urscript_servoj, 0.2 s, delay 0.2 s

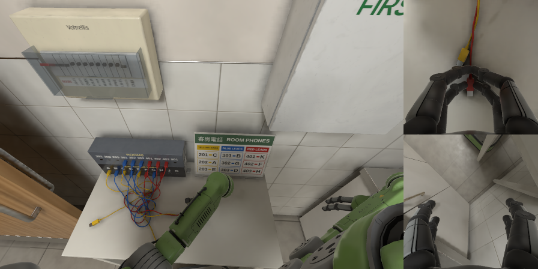R joints 66 -8 46 79 110 160 3, 242 -562 980, 0 0 -100, 77 64 0, 126, tips 18 -74 147, 18 74 147, -18 74 147, -18 -74 147. L joints -46 -7 42 58 116 136 -5, 365 -19 862, -1 32 -95, 100 4 0, 0, tips 18 6 142, 18 -4 142, -18 -13 146, -18 12 146. Torso joints 817. Base. Camera 110 -11 1661, 66 -7 -75, -11 -99 0
servoj([1.1558, -0.1401, 0.8035, 1.3806, 1.9143, 2.7923, 0.0608]) # right
rq_move(0) # right
set_thumb([0.018, -0.074, 0.147]) # right
set_index([0.018, 0.074, 0.147]) # right
set_middle([-0.018, 0.074, 0.147]) # right
set_ring([-0.018, -0.074, 0.147]) # right
servoj([-0.8009, -0.1222, 0.7413, 1.0063, 2.0191, 2.3783, -0.0896]) # left
rq_move(255) # left
set_thumb([0.018, 0.006, 0.142]) # left
set_index([0.018, -0.004, 0.142]) # left
set_middle([-0.018, -0.013, 0.146]) # left
set_ring([-0.018, 0.012, 0.146]) # left
set_torso([0.817])
set_base([0.000, 0.000, 0.0000])

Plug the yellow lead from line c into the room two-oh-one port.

servoj([1.1566, -0.1517, 0.8358, 1.3657, 1.8966, 2.8119, 0.0422]) # right
servoj([-0.8142, -0.1929, 0.8378, 1.0592, 1.9060, 2.5092, -0.2513]) # left
set_thumb([0.018, 0.008, 0.143]) # left
set_index([0.018, -0.005, 0.143]) # left
set_middle([-0.018, -0.003, 0.143]) # left
set_ring([-0.018, 0.002, 0.142]) # left
set_torso([0.812])
